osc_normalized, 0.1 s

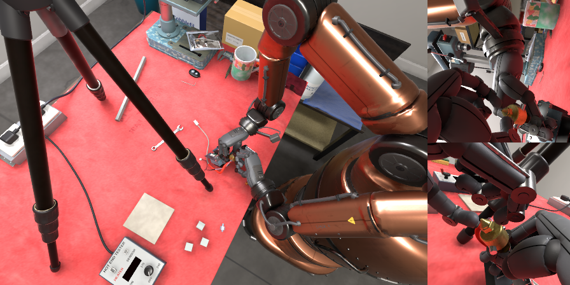R 121 -476 814, 58 19 -79, 61 -74 28, 0, tips 13 45 100, 19 35 103, 4 30 98, -8 37 47. L 115 -455 863, -11 -74 -67, 74 39 -55, 7, tips 15 -25 91, 15 -54 92, 5 -36 62, -8 -34 55. Camera 358 -435 1466, -38 -15 -91, -49 87 6

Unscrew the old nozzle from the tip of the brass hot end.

[0.000, 0.000, 0.000, 0.000, 0.000, 0.000, 1.00, 0.000, 0.000, 0.000, 0.000, 0.000, 0.000, 0.000, 0.000, 0.000, 0.000, 0.000, 0.000, 0.000, 0.000, 0.000, 0.000, 0.000, 0.000, 0.82, 0.000, 0.000, 0.000, 0.000, 0.000, 0.000, 0.000, 0.000, 0.000, 0.000, 0.000, 0.000]
